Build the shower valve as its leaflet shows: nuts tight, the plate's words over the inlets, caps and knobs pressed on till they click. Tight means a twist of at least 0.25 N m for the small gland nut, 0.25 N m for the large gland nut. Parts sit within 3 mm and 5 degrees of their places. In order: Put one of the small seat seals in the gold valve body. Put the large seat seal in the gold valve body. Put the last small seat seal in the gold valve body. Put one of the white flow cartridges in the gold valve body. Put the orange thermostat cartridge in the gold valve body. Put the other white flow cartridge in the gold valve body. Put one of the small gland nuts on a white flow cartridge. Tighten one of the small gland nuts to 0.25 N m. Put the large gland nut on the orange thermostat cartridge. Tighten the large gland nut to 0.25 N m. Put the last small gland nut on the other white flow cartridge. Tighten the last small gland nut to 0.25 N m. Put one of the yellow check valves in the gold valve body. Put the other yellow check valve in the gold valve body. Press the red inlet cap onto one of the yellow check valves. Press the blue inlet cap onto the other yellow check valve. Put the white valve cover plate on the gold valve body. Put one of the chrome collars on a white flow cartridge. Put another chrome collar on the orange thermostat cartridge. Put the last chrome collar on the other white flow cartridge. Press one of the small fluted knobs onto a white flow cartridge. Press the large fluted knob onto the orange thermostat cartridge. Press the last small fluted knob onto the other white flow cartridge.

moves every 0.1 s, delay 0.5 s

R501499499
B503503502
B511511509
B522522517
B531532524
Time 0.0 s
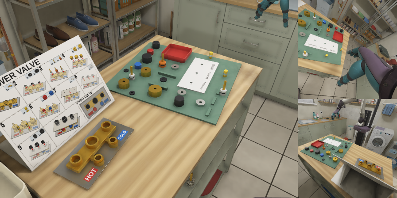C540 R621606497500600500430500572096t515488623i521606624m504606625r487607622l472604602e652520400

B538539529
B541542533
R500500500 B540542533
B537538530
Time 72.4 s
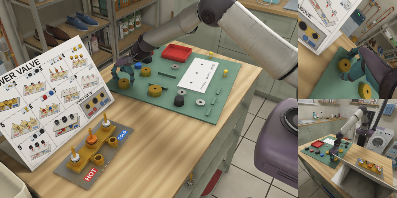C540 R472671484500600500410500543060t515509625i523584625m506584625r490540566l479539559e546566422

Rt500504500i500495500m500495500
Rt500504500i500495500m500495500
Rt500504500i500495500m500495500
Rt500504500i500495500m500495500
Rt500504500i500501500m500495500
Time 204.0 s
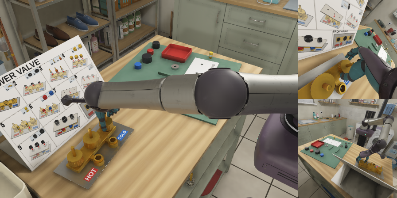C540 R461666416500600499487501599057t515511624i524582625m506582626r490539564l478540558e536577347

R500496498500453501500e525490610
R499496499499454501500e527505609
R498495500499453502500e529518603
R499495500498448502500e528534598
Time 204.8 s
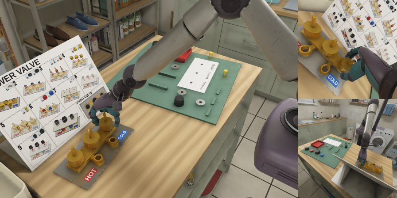C540 R462667415502600501400502508056t515511624i524582625m506582626r490540566l479540559e551552411

R502498502498434501500
R502499502498439500500
R502500502499448499500
R503500501499465499500
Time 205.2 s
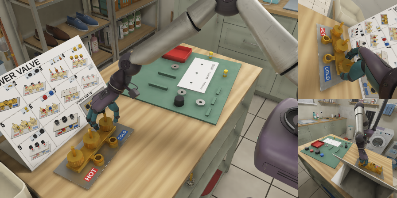C540 R461666415502600502413502450056t515511624i524582625m506582626r490540566l479540559e556564432

hold
R503499500499493500500
R502499501500498500500
hold
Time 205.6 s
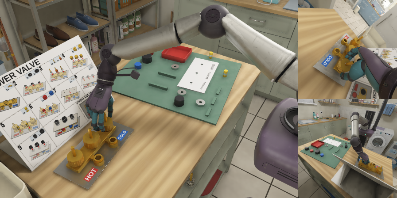C540 R461666416499600501481501402056t515511624i524582625m506582626r490540566l479540559e545588433

Rt500503500i500496500m500496500
Rt500505500i500495500m500495500
R502500500i500495500m500495500
Rt500504500i500495500m500494500
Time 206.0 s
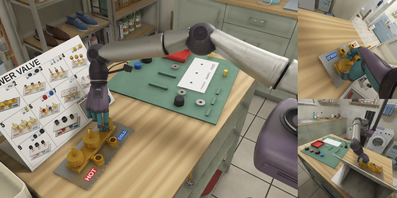C540 R461666416500600500504500400056t515511624i524582625m506582626r490540566l479540559e541593429

Rt500504500i500495500m500494500
Rt500504500i500501500m500500499
Rt500504500i500501500m500501499
Rt500510498i499494499m500493498
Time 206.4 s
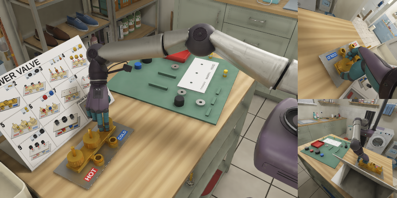C540 R461666416500600500504500400049t515514625i524578625m506578626r490540566l479540559e541593429

R501499500500501500500t501522494i499485497m499485496r500500497l500500498
R501499500500511500500t503533489i498479495m499478493
R501499500500524500500t503534489r500500497l501500497
R501499501500539500500t503535489i498481496r500500497
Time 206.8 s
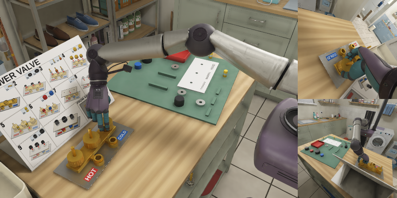C540 R461666416500600500504500400044t515518625i524577626m506577625r490540566l479540559e541593429

R501499501500551501500l501501498
R501499501500558501500t503535488r500500497l500500498
R502499501500561501500
R502499501500561501500m500481494r500501497l500500498
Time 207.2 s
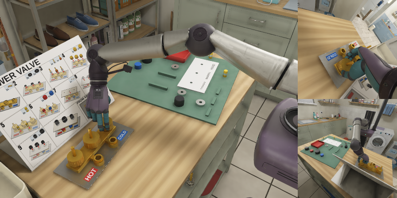C540 R461666415500600500501500400040t515520624i524574625m506575625r490540564l479540558e541592430

R502500500500560501500
R502500500501558500500
R502501500501556500500i497482495r500501498l500501498
R502501500501553500500
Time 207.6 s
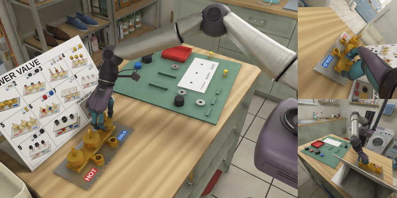C540 R461666415501600501450501414039t516520624i525573625m506574625r490540561l479540555e552579438

R502501501501549501500
R502501501501546500500r500501499l500501499e472495390
R502501501501546500500e475510389
R501500501501547499500
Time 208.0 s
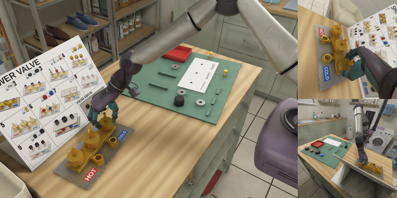C540 R461667415501600500405501469039t515520624i525573625m507574625r490541558l479540553e555560428

R501500502502550499500
R501500501502554499500e485556403
R501499500502554500500
R501499500502547500500
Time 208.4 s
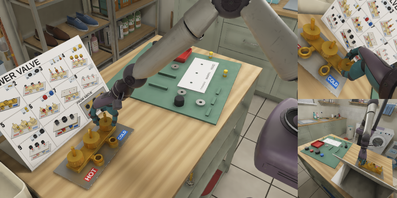C540 R461667415500600499404501528039t515520624i524573625m507574625r490542556l478541552e546550394

R501499500502538499500m499483495r499501500
R502499501501533499500
R502499501501531499500
R502500501501531499500t507538488i497484496m499482494
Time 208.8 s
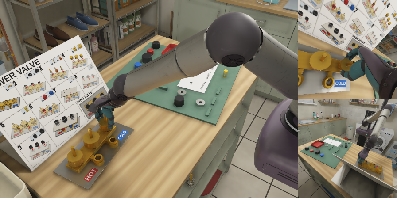C540 R461667416500600499443501582039t517519624i524573625m507573625r490542556l478542551e539566353

R503500501501527499500
R503499501500518499500t511537488
hold
Rt514538487
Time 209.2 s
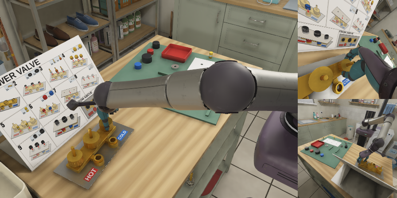C540 R461666415499600499482500598039t512519624i524572625m507574625r490543556l478542551e537576346

hold
Rt515538487m499481493
R504499501500505499500
R503499501500513499500t516538487
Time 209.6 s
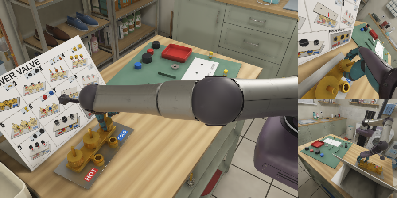C540 R461667416499600500513500599039t508519624i525571625m507574626r490543556l478542551e534583348

R503499501500518499500
R503499501500515499500
Rt517538486i496484495
hold
